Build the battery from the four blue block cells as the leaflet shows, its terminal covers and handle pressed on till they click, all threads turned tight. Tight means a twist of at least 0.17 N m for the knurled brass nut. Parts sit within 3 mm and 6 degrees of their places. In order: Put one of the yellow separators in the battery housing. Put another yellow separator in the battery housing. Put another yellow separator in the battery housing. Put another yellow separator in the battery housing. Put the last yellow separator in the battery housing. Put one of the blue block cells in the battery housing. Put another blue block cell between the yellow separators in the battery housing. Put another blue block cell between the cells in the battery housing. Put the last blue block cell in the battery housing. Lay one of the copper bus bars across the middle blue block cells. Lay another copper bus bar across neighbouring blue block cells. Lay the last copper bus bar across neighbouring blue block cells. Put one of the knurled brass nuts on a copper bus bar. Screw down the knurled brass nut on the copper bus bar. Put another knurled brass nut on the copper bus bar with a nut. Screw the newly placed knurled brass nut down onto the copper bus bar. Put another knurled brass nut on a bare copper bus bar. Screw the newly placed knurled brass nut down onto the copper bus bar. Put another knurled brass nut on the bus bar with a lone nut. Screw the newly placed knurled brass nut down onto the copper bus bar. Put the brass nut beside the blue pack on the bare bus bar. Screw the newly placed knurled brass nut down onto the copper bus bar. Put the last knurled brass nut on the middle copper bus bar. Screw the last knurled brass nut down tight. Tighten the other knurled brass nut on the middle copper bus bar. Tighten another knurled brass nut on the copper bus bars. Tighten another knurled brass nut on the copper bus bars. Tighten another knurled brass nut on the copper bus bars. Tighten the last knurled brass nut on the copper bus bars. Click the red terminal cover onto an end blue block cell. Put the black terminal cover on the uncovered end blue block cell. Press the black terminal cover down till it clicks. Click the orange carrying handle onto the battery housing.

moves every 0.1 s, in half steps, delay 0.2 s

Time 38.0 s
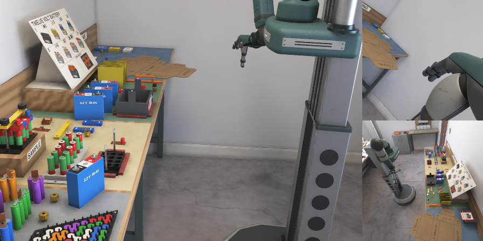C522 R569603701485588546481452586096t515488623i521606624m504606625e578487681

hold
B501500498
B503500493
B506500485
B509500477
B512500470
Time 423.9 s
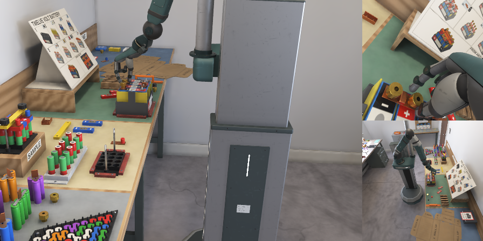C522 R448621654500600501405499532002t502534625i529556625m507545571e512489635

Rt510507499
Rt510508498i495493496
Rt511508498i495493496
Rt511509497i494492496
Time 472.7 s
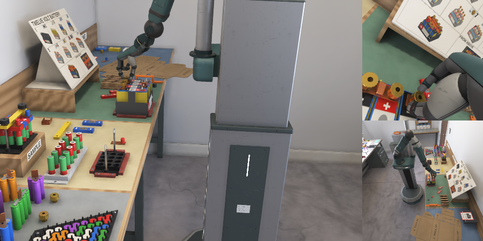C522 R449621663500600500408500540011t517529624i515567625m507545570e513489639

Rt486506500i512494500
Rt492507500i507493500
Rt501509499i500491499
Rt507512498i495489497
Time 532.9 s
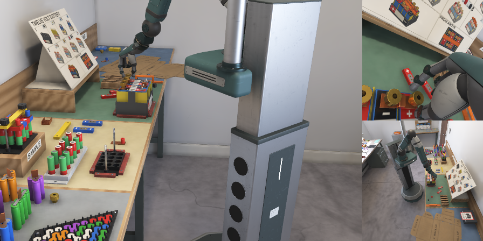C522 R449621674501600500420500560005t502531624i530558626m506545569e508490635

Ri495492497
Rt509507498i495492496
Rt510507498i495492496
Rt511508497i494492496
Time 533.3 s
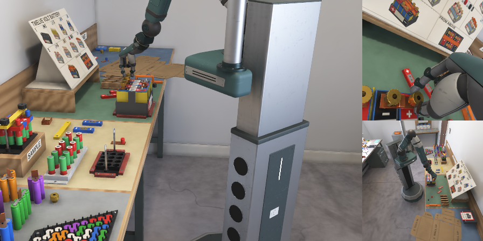C522 R449621674500600500420500560001t505534625i527556626m506545569e508490635

Rt511508497i494491496
R501500501t511510497
Rt510511496i496489496
Rt509512496
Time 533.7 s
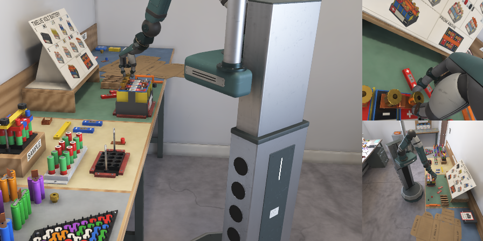C522 R449621674501600500420500560006t509531624i521559626m506545569e508490635

Rt504499500i497501500
Rt503496500i499504500
Rt501495500i499505500
Rt497497500i502503500
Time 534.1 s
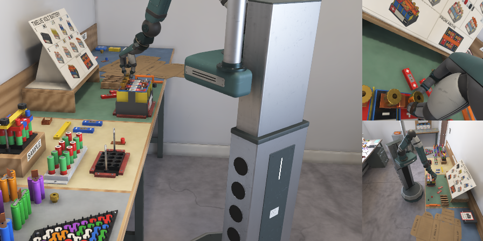C522 R449621674501600500420500560009t517529624i515561626m506545569e508490635

Rt491499500i508501500
Rt486504500i513497500
Rt486507500i513494500
Rt493508499i507493499
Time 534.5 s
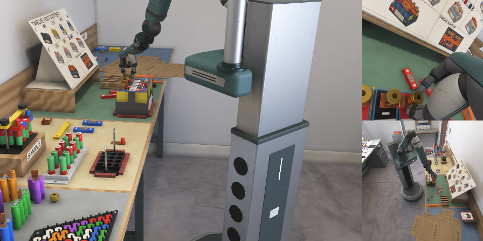C522 R450621674501600500420500560015t514525624i518565626m506545569e508490635

Rt502510499i499491498
Rt508511499i494488497
Rt509511499i494488497
Rt509506499i495491497
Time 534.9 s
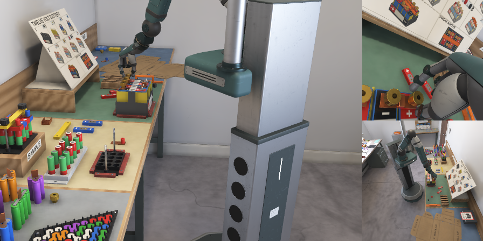C522 R450621674501600500420500560002t502533624i530557625m506545569e508490635

Rt509506499i494492497
Rt510506498i494492496
Rt511507498i494492496
Rt511508497i494492496
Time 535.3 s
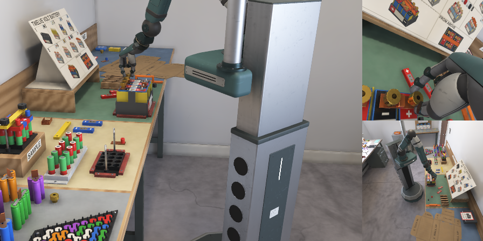C522 R449621674500600500420500560001t505535624i527556626m506545569e508490635

Rt511509497i494491496
Rt511511496
Ri498489496
hold
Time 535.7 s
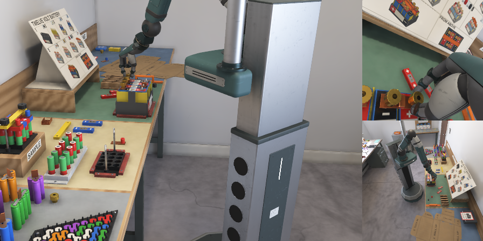C522 R449621674501600500420500560007t511530624i520560626m506545569e508490635

Rt502498500i498502500
Rt502495500i499505500
Rt500495500
Rt494497500i506502500
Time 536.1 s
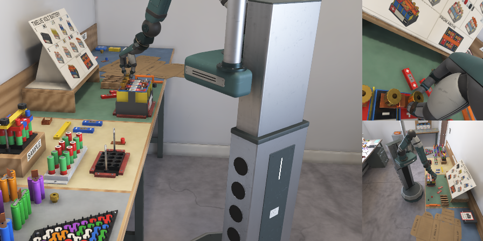C522 R449621674501600500420500560008t516530624i516561626m506545569e508490635

Rt487502500i511499500
Rt485506500i513495500
Rt490507500i509493500
Rt498509500i502492499
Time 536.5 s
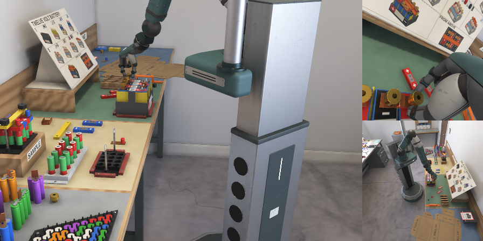C522 R450621674501600500420500560014t511525624i521564626m506545569e508490635

Rt506511499i496489498
Rt509512498i494488496
Rt510507499i495491497
Rt509506499i495492497
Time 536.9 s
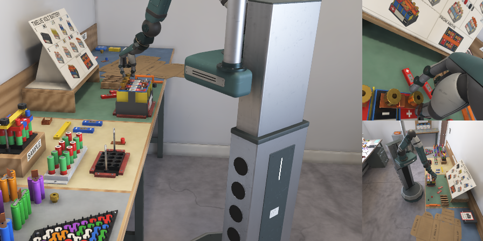C522 R449621674501600500420500560001t503535624i529556625m506545569e508490635

Rt509506499i494492497
Rt510507498i494492496
Rt511507497i494492496
Rt512509497i495491496
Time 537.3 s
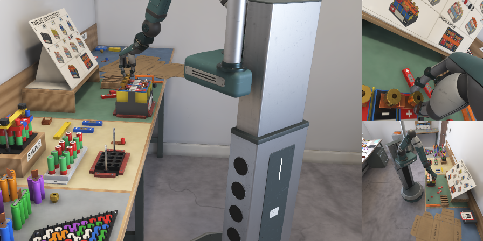C522 R449621674501600500420500560002t505534624i526557626m506545569e508490635

Rt511510497i495490496
Rt510511496i496489496
hold
Rt504499500i498501500
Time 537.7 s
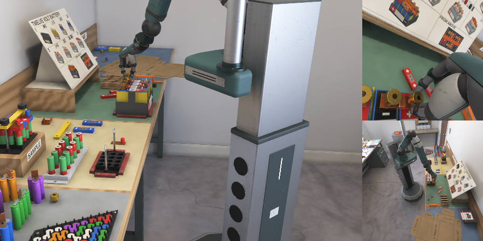C522 R449621674501600500420500560007t512530624i519560626m506545569e508490635

Rt502496500i499505500
Rt501495500
Rt496497500i503503500
Rt489500500i509500500
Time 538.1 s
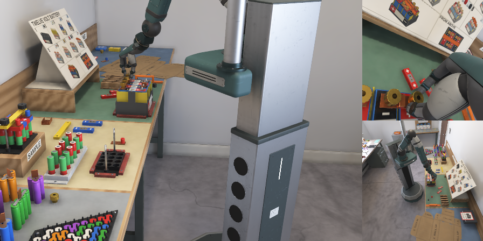C522 R449621674501600500420500560011t517528624i515562626m506545569e508490635

Rt485504500i513496500
Rt487507500i512494500
Rt495508500i505493500
Rt503510499i498490498
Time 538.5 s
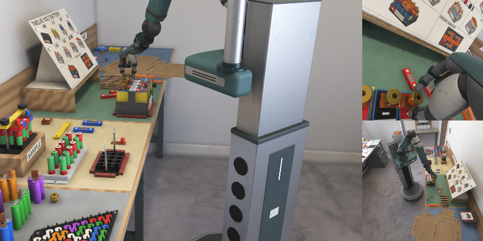C522 R450621674501600500420500560013t507526624i524564626m506545569e508490635

Rt509512499i494488497
Rt510508499
Ri495492497
Rt509506498i495492496
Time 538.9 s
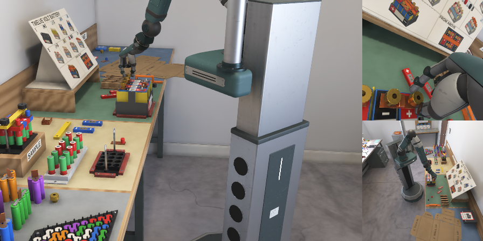C522 R449621674501600500420500560001t503534624i529556625m506545569e508490635

Rt510506498i494492496
Rt511507498i494492496
Rt511508497i494491496
Rt511510497i495490496
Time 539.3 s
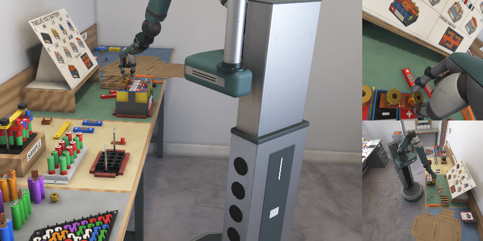C522 R449621674501600500420500560003t506533624i525557626m506545569e508490635

Ri496489496
Rt509512496
Rt504511497i499489497
Rt503506498i500494498
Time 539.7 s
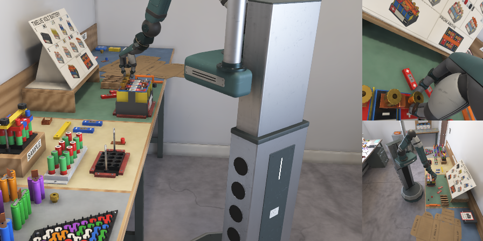C522 R449621674501600500420500560008t513530624i518560626m506545569e508490635

Rt502498499i499502499
Rt503495500i499505500
Rt502496500
Rt500497500
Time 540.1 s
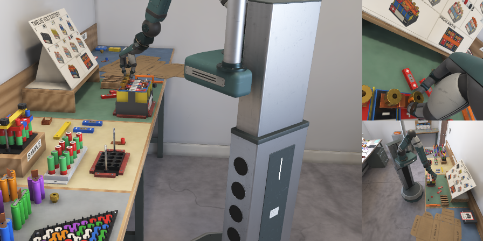C522 R449621674501600500420500560009t516529624i516561626m506545569e508490635

Rt499499500
Ri500501500
hold
Rt498501500i500502499m500499504
hold
Rt498502500i500497500m500499504
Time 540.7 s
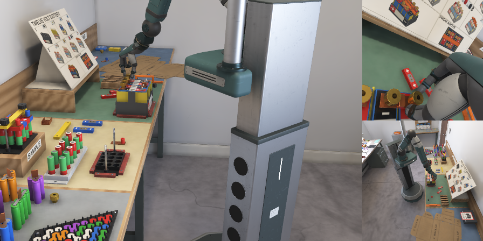C522 R450621674501600500420500560016t517525624i515566626m506545569e508490635

Rt499504500
Ri500496500
Rt500504500i500495500
Rt500499500i500495500
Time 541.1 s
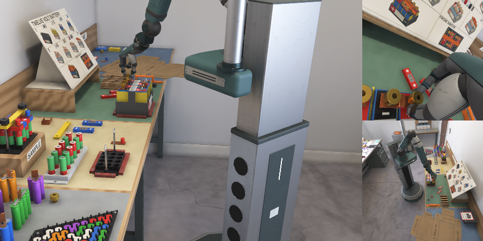C522 R450621674501600500420500560011t515528624i515564626m506543574e508490635

Rt500499500i500499500
Rt501504499i501496498m500500499
Rt501509498i501493497m500500497
Rt501511498i502490497
Rm500500497
Rm500500497
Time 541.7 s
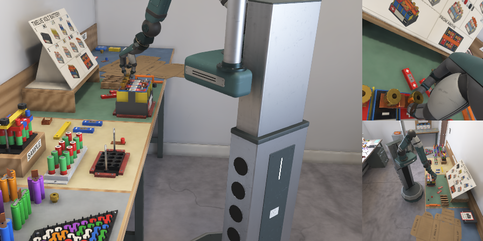C522 R450621674501600500420500560008t515529624i516561625m506544573e508490635

Rm500500497
Rm500500497
Rm500500497
hold
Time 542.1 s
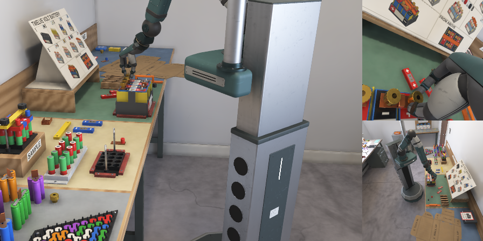C522 R450621674501600500420500560008t515530624i516561625m507544569e508490635

Rm500500497
hold
hold
Rm500501498
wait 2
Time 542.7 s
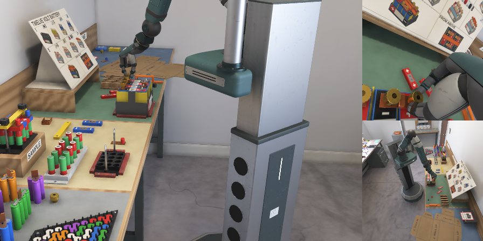C522 R450621674501600500420500560008t515530624i516561625m507544564e508490635

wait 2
Rt501508498i501492498m500500501
Rt500498500i500502500m500500502
Rt499495500i501505500m500500503
Rt495496500i505503500
Rt490500500i510500500m500500502
Rt487505500i512495500m500500502
Rt489507500i510494500
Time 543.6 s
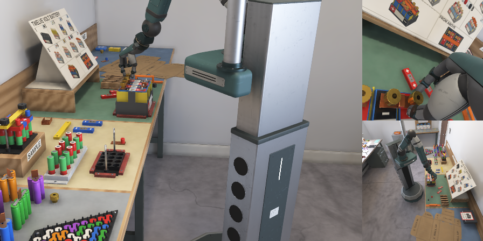C522 R450621674501600500420500560014t512526624i520564625m507545566e508490635

Rt497508500i503492499m500500502
Rt505510499i497490498
Rt509512499i493488497
Rt510507499i494491497
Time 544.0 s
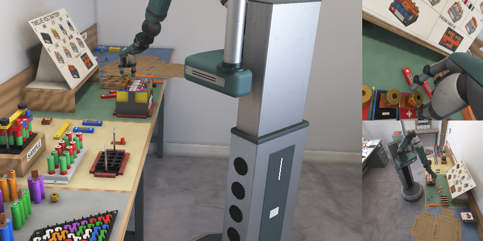C522 R450621674501600500420500560002t502533624i530557625m507545568e508490635

Rm500500501
Rt510506499i495492497
Rt510507498i494492496
Rt511507498i494492496
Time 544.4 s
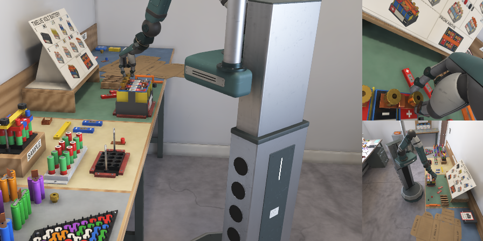C522 R449621674501600500420500560000t505535624i527556625m507545569e508490635

Rt512508497i494492496
Ri494491496
Rt511511497i495490496
hold
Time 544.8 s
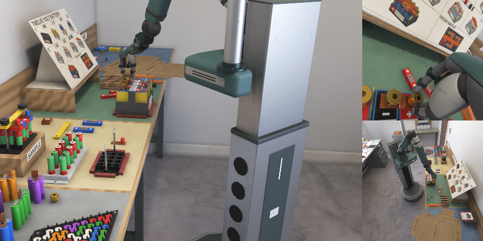C522 R449621674501600500420500560006t510531624i522559626m507545570e508490635

Rt504500500i498501500
Rt502497500i498503500
Rt501496500i499504500
Rt498497499i502503499
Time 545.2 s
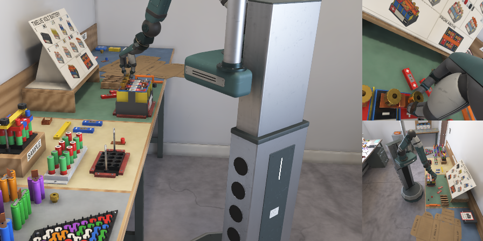C522 R450621674501600500420500560009t516529625i516562626m507545570e508490635

Rt492499500i508501500
Rt487503500i513497500
Rt486507500i512494500
Rt492508499i507493499
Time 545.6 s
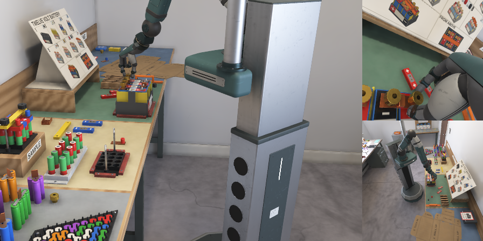C522 R450621674501600500420500560014t511526625i521564625m507545570e508490635

Rt501510499i499491499
Rt508511499i494489498
Rt509511499i493488497
Rt510506499i495491497
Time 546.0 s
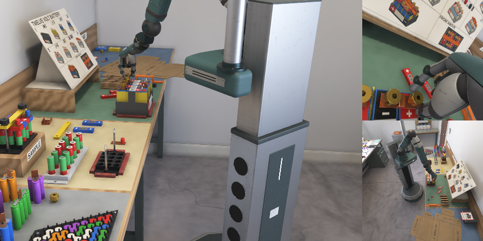C522 R450621674501600500420500560000t503535624i529556625m507545570e508490635

Ri496492497
Rt510506498i495492496
Rt511507498i494492496
Rt511508498i494492496
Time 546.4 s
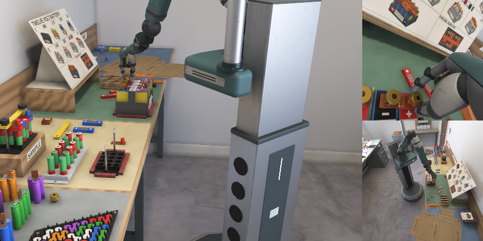C522 R449621674500600500420500560001t505534624i527556626m507545570e508490635

Rt511509497i494491496
Rt511510497i495490496
Rt510511496
hold
